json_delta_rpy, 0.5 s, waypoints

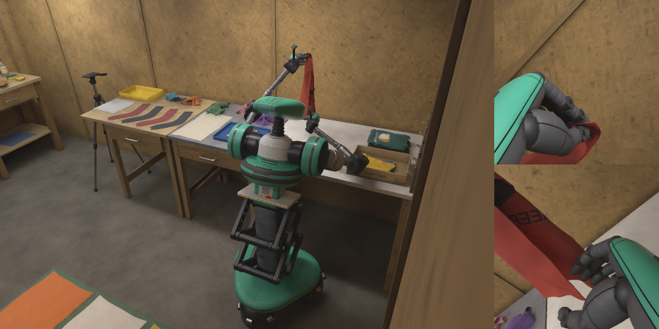R 602 28 202, 54 80 -25, 83 -56 -1, 44, tips 15 17 124, 21 76 125, 4 76 126, -13 77 122, -27 79 110. L 654 60 557, 86 -50 -9, -50 -87 0, 0, tips 16 -38 125, 22 -50 125, 5 -48 125, -13 -47 121, -27 -49 109. Base. Camera -1386 -656 1164, 74 42 -53, 46 -88 -5

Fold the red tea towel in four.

{"right": {"position": {"x": 8.4, "y": 11.2, "z": -4.8}, "rotation": {"roll": 0.0, "pitch": -0.1, "yaw": -0.1}, "grip": 0.45, "thumb": {"thumb_x": -0.1, "thumb_y": 0.8, "thumb_z": 0.5}, "index": {"index_x": 0.0, "index_y": 0.4, "index_z": 0.0}, "ring": {"ring_x": 0.0, "ring_y": -0.2, "ring_z": 0.0}, "little": {"little_x": 0.1, "little_y": 0.7, "little_z": 0.0}}, "left": {"position": {"x": -0.1, "y": -0.2, "z": 0.2}, "thumb": {"thumb_x": 3.9, "thumb_y": -32.3, "thumb_z": -15.6}, "index": {"index_x": -3.3, "index_y": 18.7, "index_z": -8.9}, "middle": {"middle_x": 0.0, "middle_y": 7.1, "middle_z": -4.0}, "little": {"little_x": 0.1, "little_y": -0.2, "little_z": 0.0}}}
